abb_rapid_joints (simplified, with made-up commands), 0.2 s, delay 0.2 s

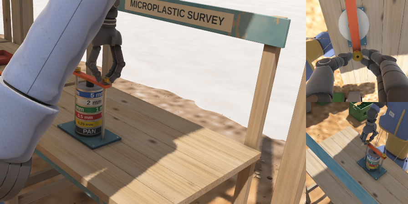R joints 150 8 -128 105 -48 50 -159, 657 59 265, 0 0 -100, 96 -26 0, 21, tips 0 -23 176, 15 20 178, -15 21 178. Torso joints 466. Base. Camera -196 -837 652, 74 58 -36, 64 -76 9
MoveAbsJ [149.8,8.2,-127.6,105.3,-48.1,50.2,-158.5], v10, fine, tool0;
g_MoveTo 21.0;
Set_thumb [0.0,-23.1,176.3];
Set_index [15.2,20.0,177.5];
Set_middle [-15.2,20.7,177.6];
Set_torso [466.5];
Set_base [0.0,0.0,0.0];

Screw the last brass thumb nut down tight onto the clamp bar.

MoveAbsJ [149.1,8.5,-127.1,105.5,-48.7,49.6,-155.1], v20, fine, tool0;
g_MoveTo 5.7;
Set_thumb [0.0,-12.1,172.2];
Set_index [15.2,11.4,174.7];
Set_middle [-15.2,12.2,174.8];
Set_base [-0.1,0.1,0.0];
